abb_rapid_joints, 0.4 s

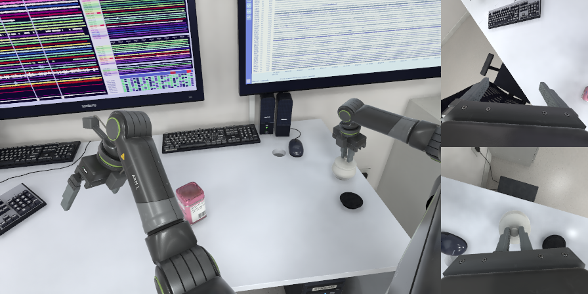R joints 5 63 74 53 -89 101, 385 -666 845, -7 -15 -99, -91 42 0, 18. L joints 65 -9 66 -29 -107 7, 716 112 1086, 45 38 -81, 8 -92 -39, 110. Torso joints 732. Camera 181 278 1546, 53 -61 -59, -78 -63 -5
T_ROB_R: MoveAbsJ [4.6,63.3,73.5,53.5,-88.8,101.4], vmax, fine, tool0;
T_ROB_R: g_MoveTo 18.5;
T_ROB_L: MoveAbsJ [65.2,-8.5,66.2,-28.6,-107.0,6.9], vmax, fine, tool0;
T_ROB_L: g_MoveTo 110.0;
Set_torso [731.5];

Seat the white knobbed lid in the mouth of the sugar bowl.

T_ROB_R: MoveAbsJ [4.0,65.0,75.3,55.2,-89.7,102.5], vmax, fine, tool0;
T_ROB_R: g_MoveTo 37.5;
T_ROB_L: MoveAbsJ [65.1,-8.4,66.5,-28.6,-107.1,6.8], vmax, fine, tool0;
